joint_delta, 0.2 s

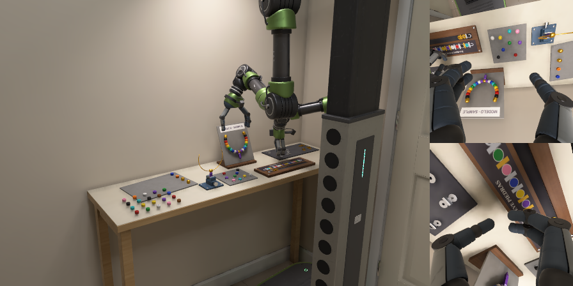R joints -36 -14 90 -40 -69 -97, 344 -110 851, -5 -2 -100, -81 58 3, 20, tips 0 -19 129, 12 18 130, -12 18 131. L joints -21 -12 121 -38 -107 -101, 369 168 1044, -4 -6 -100, 33 94 -7, 100, tips 0 59 146, 12 -58 147, -12 -58 147. Torso joints 828. Base. Camera -921 1343 1487, 74 -61 -29, -63 -77 -1

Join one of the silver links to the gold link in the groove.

R602548449499426592501t500500499i500500500m500500500 L500500500500500500501t500500500i500500500m500500500 B500500500
